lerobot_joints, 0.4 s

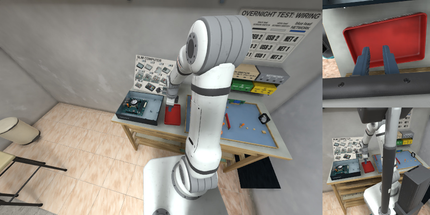R joints -2 18 125 1 38 -69, 473 19 954, 0 1 -100, 94 -33 -1, 22. Torso joints 505. Base. Camera 0 141 1536, 64 -8 -76, -12 -99 0
{"j1.pos": -2.4, "j2.pos": 18.0, "j3.pos": 124.6, "j4.pos": 0.9, "j5.pos": 37.6, "j6.pos": -69.2, "grip.pos": 20, "t1.pos": 505.0, "forward.pos": 0.0, "left.pos": 0.0, "turn_left.pos": 0.0}

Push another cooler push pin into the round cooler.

{"j1.pos": 11.4, "j2.pos": 14.8, "j3.pos": 129.6, "j4.pos": 0.1, "j5.pos": 36.0, "j6.pos": -82.3, "grip.pos": 20, "t1.pos": 505.0, "forward.pos": 0.0, "left.pos": 0.0, "turn_left.pos": 0.0}
